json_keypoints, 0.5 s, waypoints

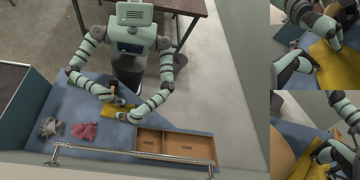R 529 -2 25, 5 0 -100, 1 100 0, 0, tips 12 38 103, 18 43 105, 3 41 105. L 612 0 21, -5 0 -100, 1 100 0, 0, tips 11 -37 104, 17 -41 105, 3 -41 104. Base. Camera 810 32 875, -44 5 -90, -11 99 11
{"right": {"points": [523.0, -2.3, 145.0, 528.5, -12.3, 25.1, 528.7, 7.7, 25.1], "thumb": [11.9, 37.8, 103.4], "index": [17.6, 43.0, 105.4], "middle": [3.0, 40.7, 104.6]}, "left": {"points": [618.9, 0.4, 140.9, 612.4, 10.2, 21.0, 612.3, -9.8, 21.1], "thumb": [10.7, -37.1, 104.1], "index": [16.6, -41.4, 105.2], "middle": [2.9, -41.4, 104.4]}, "base": [0.0, 0.0, 0.000]}

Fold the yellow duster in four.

{"right": {"points": [526.6, -1.3, 153.1, 528.7, -11.2, 33.1, 528.9, 8.8, 33.1], "thumb": [12.9, 34.7, 103.5], "index": [17.6, 45.0, 104.4], "middle": [3.0, 45.7, 104.5]}, "left": {"points": [617.7, -0.6, 149.3, 610.1, 8.9, 29.5, 610.0, -11.1, 29.6], "thumb": [12.8, -35.2, 104.1], "index": [18.0, -46.3, 106.2], "middle": [2.9, -46.4, 105.4]}}
